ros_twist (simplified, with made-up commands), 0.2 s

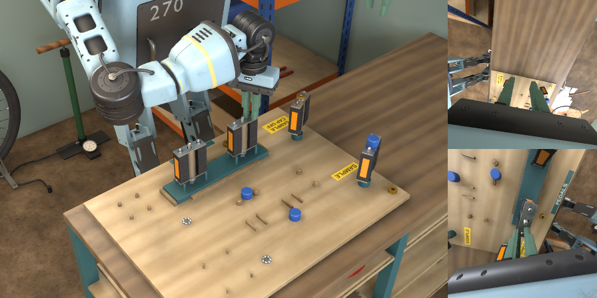R 377 -19 985, 0 0 -100, -87 -49 0, 9. L 436 299 1176, 0 0 -100, 100 2 0, 32. Base. Camera 1187 -723 1762, -61 47 -64, 61 79 0

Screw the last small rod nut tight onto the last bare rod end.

right_twist: {linear: {x: 0.002, y: 0.003, z: 0.000}, angular: {x: 0.00, y: 0.00, z: -0.08}}
right_gripper: {position: 0.000}
left_twist: {linear: {x: 0.000, y: 0.000, z: 0.000}, angular: {x: 0.00, y: 0.00, z: 0.00}}
left_gripper: {position: 0.032}
cmd_vel: {linear: {x: 0.000, y: 0.000}, angular: {z: 0.00}}
